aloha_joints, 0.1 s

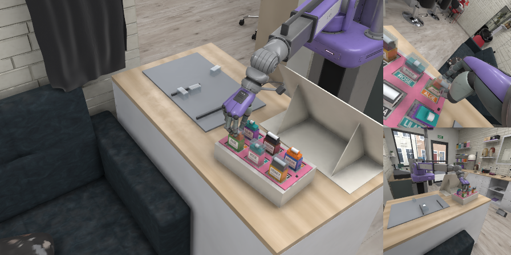R joints -21 91 171 -10 -55 15, 770 259 1024, 0 -1 -100, 99 14 0, 21, tips 15 30 122, 24 66 123, 6 65 123, -8 28 67, -17 31 59. Torso joints 709. Base. Camera 1454 959 1869, -44 -61 -65, -82 58 1
[-0.359, 1.596, 0.171, -0.168, -0.967, 0.265, 0.23, 0.015, 0.030, 0.122, 0.024, 0.066, 0.123, 0.006, 0.065, 0.123, -0.008, 0.028, 0.067, -0.017, 0.031, 0.059, 0.709, 0.000, 0.000, 0.000]

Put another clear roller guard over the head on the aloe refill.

[-0.359, 1.597, 0.171, -0.169, -0.967, 0.266, 0.23, 0.015, 0.029, 0.122, 0.024, 0.066, 0.123, 0.006, 0.066, 0.123, -0.008, 0.028, 0.069, -0.016, 0.031, 0.059, 0.709, 0.000, 0.000, 0.000]
